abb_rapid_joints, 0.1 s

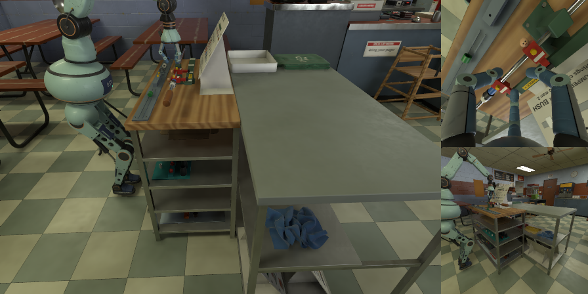R joints 11 22 104 2 47 -24, 465 -90 980, 0 1 -100, 98 20 0, 46, tips 0 -31 147, 27 16 147, -27 16 147. Torso joints 288. Base. Camera 663 -1409 1332, 3 83 -56, 100 -4 0
MoveAbsJ [11.1,22.5,103.9,2.3,46.6,-24.3], vmax, fine, tool0;
g_MoveTo 45.9;
Set_thumb [0.0,-30.9,146.6];
Set_index [26.6,15.5,146.6];
Set_middle [-26.9,15.6,146.8];
Set_torso [287.7];
Set_base [0.0,0.0,0.0];

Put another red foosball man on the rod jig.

g_MoveTo 46.1;
Set_thumb [0.0,-30.6,146.2];
Set_index [26.9,15.8,146.7];
Set_middle [-26.5,15.9,146.9];
Set_base [0.2,33.8,0.0];
